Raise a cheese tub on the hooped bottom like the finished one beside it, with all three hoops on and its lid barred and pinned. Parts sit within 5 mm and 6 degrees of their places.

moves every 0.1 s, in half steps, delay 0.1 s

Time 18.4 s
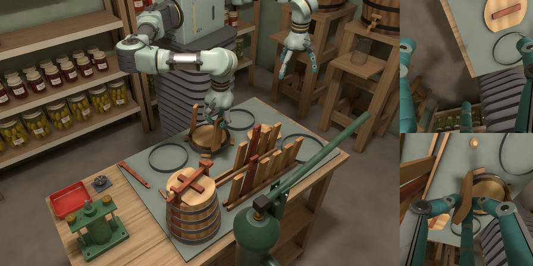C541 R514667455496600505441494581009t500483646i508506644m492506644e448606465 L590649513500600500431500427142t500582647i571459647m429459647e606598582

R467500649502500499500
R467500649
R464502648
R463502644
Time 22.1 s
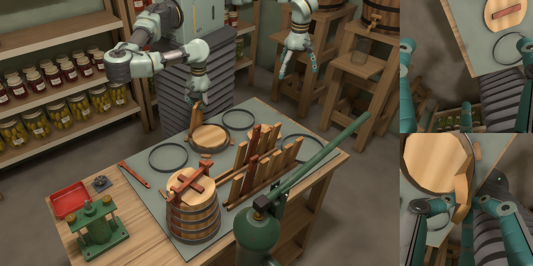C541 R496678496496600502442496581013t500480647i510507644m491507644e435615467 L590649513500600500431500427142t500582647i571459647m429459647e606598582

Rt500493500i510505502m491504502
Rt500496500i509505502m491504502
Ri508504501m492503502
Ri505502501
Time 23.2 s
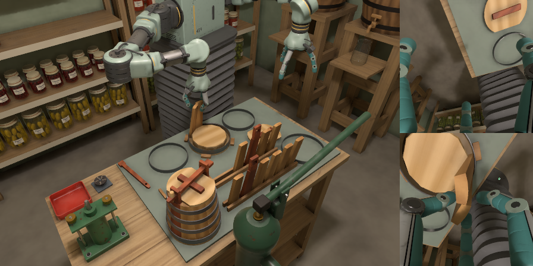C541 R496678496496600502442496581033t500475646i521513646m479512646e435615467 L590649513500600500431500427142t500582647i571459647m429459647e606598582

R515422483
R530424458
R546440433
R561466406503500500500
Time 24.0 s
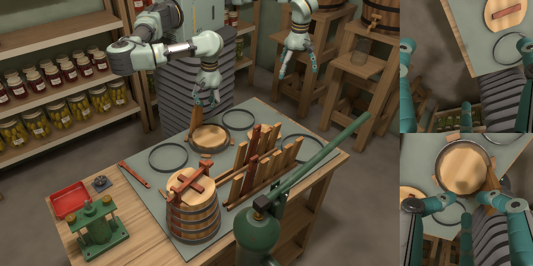C541 R509665476495600504442494581033t500475646i521513646m479512646e443608465 L590649513500600500431500427142t500582647i571459647m429459647e606598582

R580508373500500500500
R579508371502498499500
R580508373
R577506375
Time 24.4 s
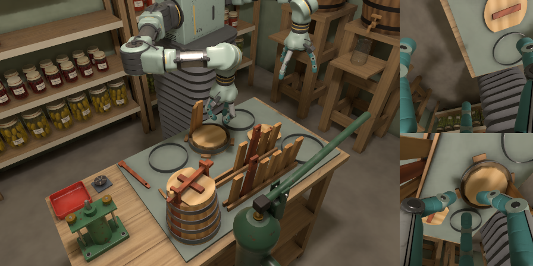C541 R521667456495600506442493581033t500475646i521513646m479512646e456607464 L590649513500600500431500427142t500582647i571459647m429459647e606598582

R573506383500500500500
R559504404
R544502430
R526500459
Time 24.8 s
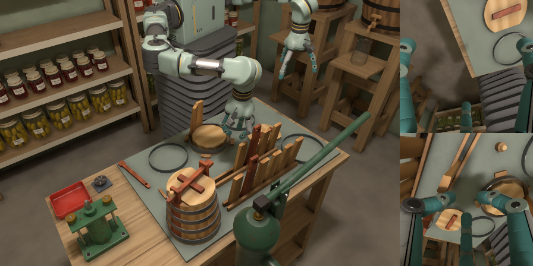C541 R531668440495600507442491581033t500475646i521513646m479512646e469607465 L590649513500600500431500427142t500582647i571459647m429459647e606598582

hold
R503498495499500498500
hold
hold
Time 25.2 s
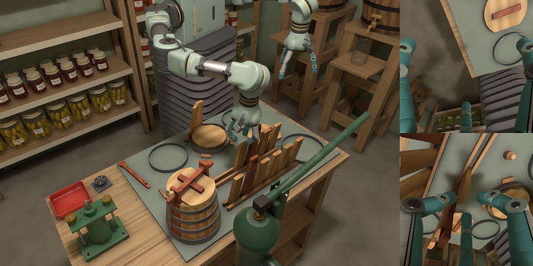C541 R534669434495600506442492581033t500475646i521513646m479512646e475607466 L590649513500600500431500427142t500582647i571459647m429459647e606598582

hold
R501504504
R499512506
R499530508
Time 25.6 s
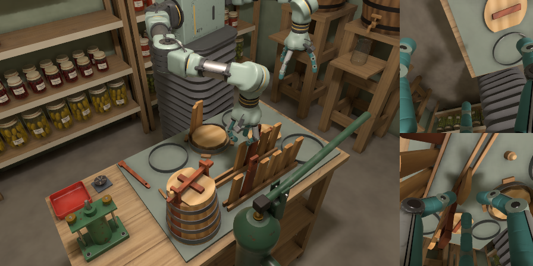C541 R535669434496600506442492581033t500475646i521513646m479512646e475607466 L590649513500600500431500427142t500582647i571459647m429459647e606598582

R497546510
R496554508
R496552508t500503500i497498500m503498500
R498536507t500511500i490494500m510494500
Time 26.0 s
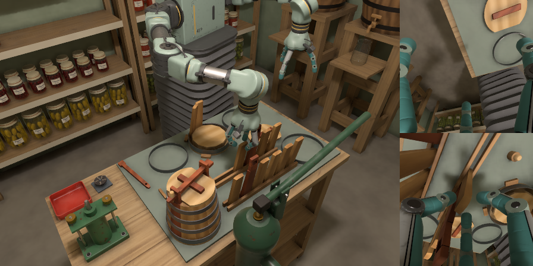C541 R534677435495600507442492581033t500475646i521512646m479512646e475612466 L590649513500600500431500427142t500582647i571459647m429459647e606598582

R498522507
Rt500506500i495497500m504498500
Rt500503498i495497497m505497497
Rt500507496i491494494m509494494
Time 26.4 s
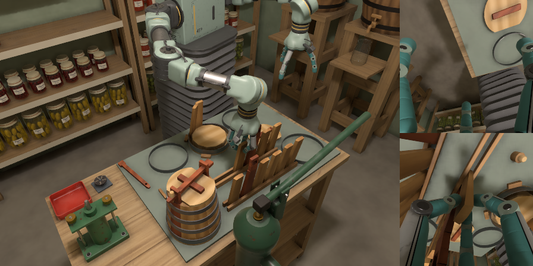C541 R534680435496600506442492581016t500483647i513509647m487508646e475614466 L590649513500600500431500427142t500582647i571459647m429459647e606598582

Rt500511494i487491492m513491492
R500498503i490492494m511492494
Rt500512495m508492495
Ri496492497m504492497
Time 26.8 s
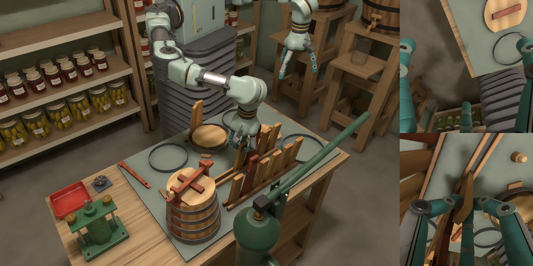C541 R534680435496600506442492581008t500484646i507507644m493507644e475614466 L590649513500600500431500427142t500582647i571459647m429459647e606598582

Ri497492497
hold
Rt500512494i497491496m503490496
R500492503
R498480504
R496462508i498491497m502490497
R491438517
R480422536498502501500
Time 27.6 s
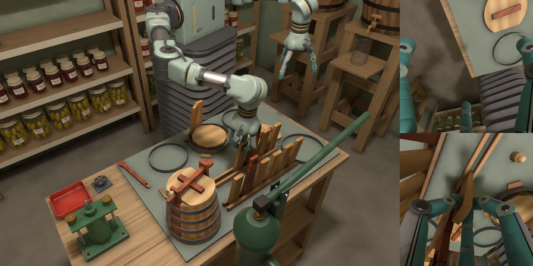C541 R534679435496600506442492581009t500483646i508507644m492506644e474613466 L590649513500600500431500427142t500582647i571459647m429459647e606598582

R470414559498506501500i499491497m501490496
R461420587498512501500
R458432608498520501500
R459450622498526501500t500513493i500491498m500490497
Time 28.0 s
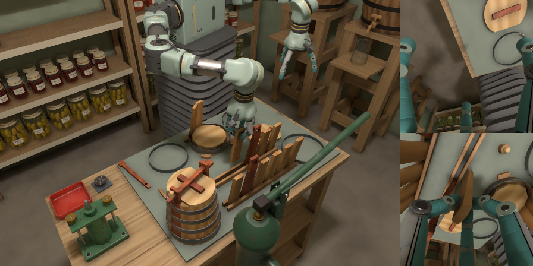C541 R531667442495600506443493582009t500483646i508506644m492506644e467606465 L590649513500600500431500427142t500582647i571459647m429459647e606598582

R459466632498530501500
R461480638498532501500
R461488641501534502500
R461496641501534502500
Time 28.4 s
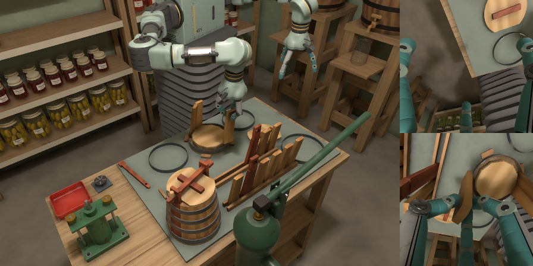C541 R524661463496600505457494590009t500483646i508506644m492506644e455606464 L590649513500600500431500427142t500582647i571459647m429459647e606598582

R461500641501534502500
R460510639498534501500
R460520636498534501500
R456532622498532501500
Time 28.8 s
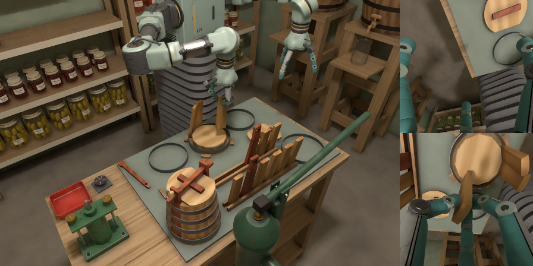C541 R519661481496600505472494596009t500483646i508506644m492506644e452608464 L590649513500600500431500427142t500582647i571459647m429459647e606598582

R447540601500528500500t500515493i501491498m500491498
R443540573500522500500
R446534545
R460522524501508502500
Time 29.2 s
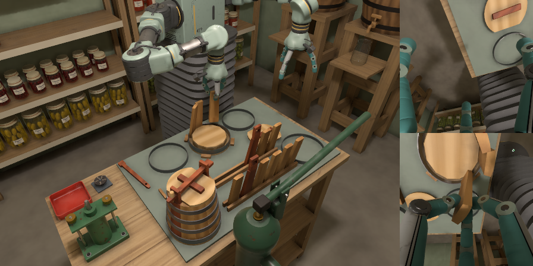C541 R512667497497600504487495599009t500483646i508506644m492506644e451614464 L591649513500600500431500427142t500582647i571459647m429459647e606598582

R476510511501504502500
hold
hold
hold
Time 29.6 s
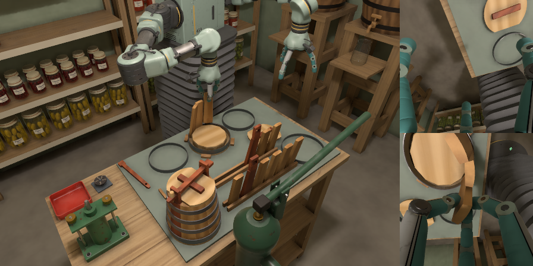C541 R507670500497600505491495599009t500483646i508506644m492506644e447616465 L590649513500600500431500427142t500582647i571459647m429459647e606598582

hold
hold
R497500502499500498500
R494502502
R490508503499498496500
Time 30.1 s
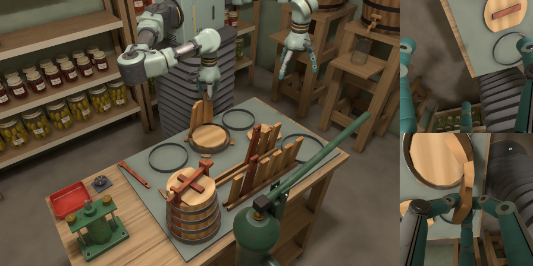C541 R507670500497600505491495599009t500483646i508506644m492506644e446617465 L590649513500600500431500427142t500582647i571459647m429459647e606598582

R488512502
R490518503
R494524502
R497528502499500498500
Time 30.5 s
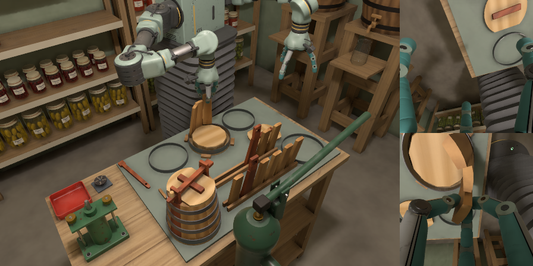C541 R505672500498600505490495599009t500483646i508506644m492506644e444617465 L590649513500600500431500427142t500582647i571459647m429459647e606598582

R500528503
R500524503
R500520503t500511495i500494499m500493499
Rt500504498i500498499m500498499
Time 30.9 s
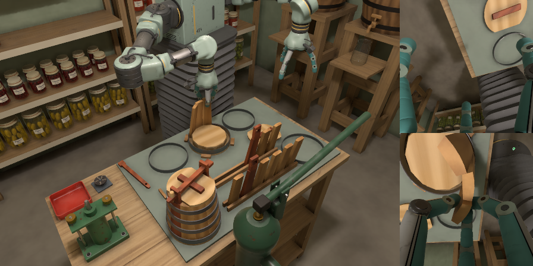C541 R505677500499600505490495599009t500483646i508506644m492506644e443620466 L590649513500600500431500427142t500582647i571459647m429459647e606598582

Rt500499500i501500500m499500500
Rt500498500i502501500m498501500
Rt500497500i504502500m496502500
Rt500496499i505502500m495502500
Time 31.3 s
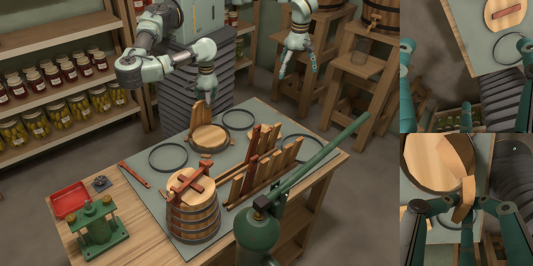C541 R505678499499600504490496599011t500480646i509507644m492506644e443621466 L590649513500600500431500427142t500582647i571459647m429459647e606598582

Rt500493500i510505502m490505502
Rt500496500i509504502m491504502
Ri508504502m492504502
hold
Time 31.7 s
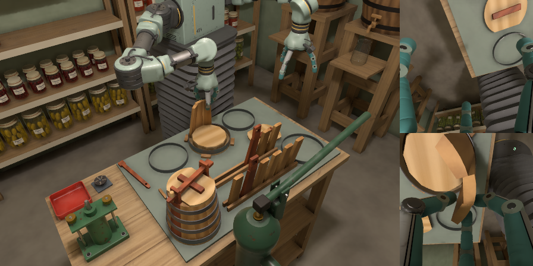C541 R505678499499600504490496599027t500474646i517511645m483510645e443621466 L590649513500600500431500427142t500582647i571459647m429459647e606598582

hold
hold
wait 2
R500484503m499500500
R501466502
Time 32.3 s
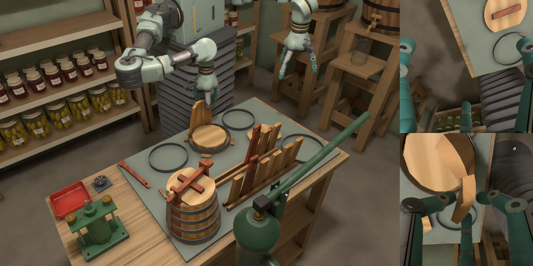C541 R505678499499600504490496599034t500474646i521513646m479512646e443621466 L590649513500600500431500427142t500582647i571459647m429459647e606598582

R506440495500498500500e506462495
R516422488500496500500
R535424467500490500500
R559440448500484500500
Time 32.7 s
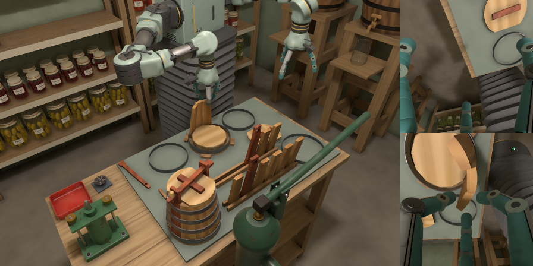C541 R507669497499600504488496599034t500474646i521513646m478512646e444615465 L590649513500600500431500427142t500582647i571459647m429459647e606598582

R581466425501476502500
R596486411501472502500
R605498404501468502500
R608504401500468500500
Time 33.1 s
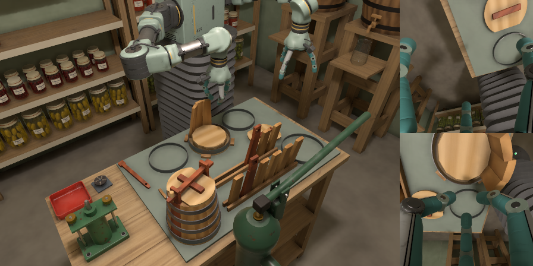C541 R520665485498600505475494597034t500474646i521513646m478512646e453611464 L590649513500600500431500427142t500582647i571459647m429459647e606598582

R610506400500468500500
R610508400500468500500
R610508400500468500500
R610508400500468497500
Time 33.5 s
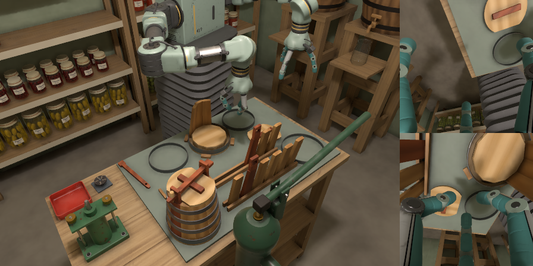C541 R536667470496600506459493591034t500474646i521513646m478512646e468609465 L590649513500600500431500427142t500582647i571459647m429459647e606598582

R607508403500468497500
R600508408500470497500
R583506424499476498500
R561502444499482498500
